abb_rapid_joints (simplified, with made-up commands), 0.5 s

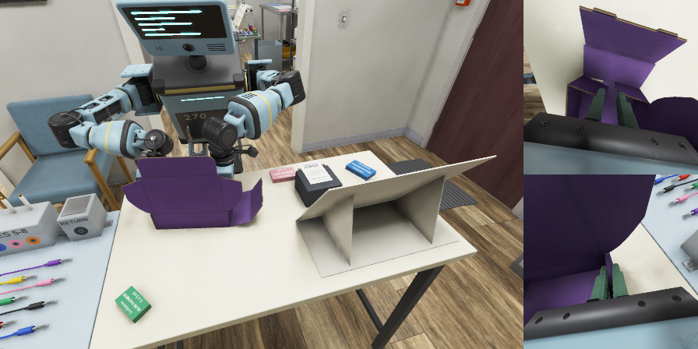R joints 121 36 -94 112 39 -84 87, 614 -155 56, 74 -12 -67, -12 -99 4, 8. L joints 137 12 -106 69 -71 84 -43, 601 67 77, 0 1 -100, 99 -11 0, 22. Torso joints 343. Base. Camera 1202 91 618, -77 10 -62, 15 99 -2
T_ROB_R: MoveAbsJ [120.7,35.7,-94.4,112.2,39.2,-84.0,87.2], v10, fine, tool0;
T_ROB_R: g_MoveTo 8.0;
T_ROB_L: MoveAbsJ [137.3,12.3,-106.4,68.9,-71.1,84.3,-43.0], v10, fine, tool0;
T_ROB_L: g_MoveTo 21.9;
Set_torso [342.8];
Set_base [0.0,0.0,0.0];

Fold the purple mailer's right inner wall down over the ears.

T_ROB_R: MoveAbsJ [120.6,34.6,-95.1,110.7,40.7,-84.6,85.7], v20, fine, tool0;
T_ROB_R: g_MoveTo 5.4;
T_ROB_L: MoveAbsJ [137.3,12.0,-106.3,67.9,-71.1,84.6,-44.0], v10, fine, tool0;
Set_base [-0.1,-0.1,0.0];
